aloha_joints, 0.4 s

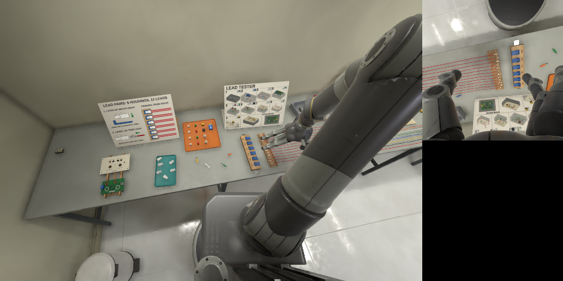R joints 39 30 9 121 -17 34 -119, 447 -231 232, 0 1 -100, 6 100 1, 135, tips 0 -81 176, 30 124 157, 0 77 178, -30 124 157. Torso joints 913. Base. Camera 9 157 988, 53 0 -85, 1 -100 0
[0.683, 0.531, 0.160, 2.115, -0.304, 0.592, -2.072, 0.89, 0.000, -0.081, 0.176, 0.030, 0.124, 0.157, 0.000, 0.077, 0.178, -0.030, 0.124, 0.157, 0.913, 0.000, 0.000, 0.000]

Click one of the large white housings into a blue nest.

[0.534, 0.515, 0.137, 2.224, -0.242, 0.482, -1.809, 0.70, 0.000, -0.069, 0.176, 0.030, 0.125, 0.156, 0.000, 0.058, 0.178, -0.030, 0.125, 0.156, 0.913, 0.000, 0.000, 0.000]
